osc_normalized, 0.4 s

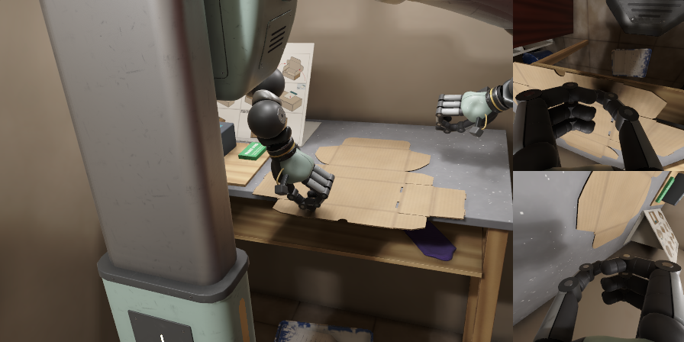R 640 -339 82, 29 76 -58, -33 65 69, 0, tips 0 0 145, 23 11 109, 0 11 108, -23 11 109. L 275 -101 22, 21 -29 -93, 3 96 -29, 0, tips 0 0 145, 23 -11 108, 0 -12 108, -23 -11 108. Base. Camera -622 -413 594, 80 39 -45, 39 -91 -9

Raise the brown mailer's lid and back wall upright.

[0.145, 0.112, 0.035, 0.102, -0.046, 0.021, 1.00, 0.000, 0.000, 0.000, 0.000, 0.000, 0.000, 0.000, 0.000, 0.000, 0.000, 0.000, 0.000, -0.009, -0.002, -0.126, 0.000, 0.000, 0.000, 1.00, 0.000, 0.000, 0.000, 0.000, 0.000, 0.000, 0.000, 0.000, 0.000, 0.000, 0.000, 0.000, 0.000, 0.000, 0.000]
